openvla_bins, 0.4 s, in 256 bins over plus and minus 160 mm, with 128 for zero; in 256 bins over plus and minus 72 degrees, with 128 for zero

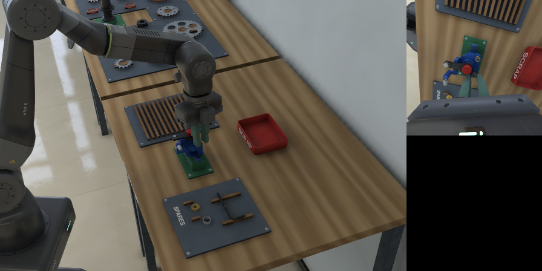R -6 10 1343, 5 78 63, 79 -41 46, 14. Base. Camera 941, -5 -77 -63

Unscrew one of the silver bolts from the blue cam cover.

127 128 128 130 145 142 0 128 128 128
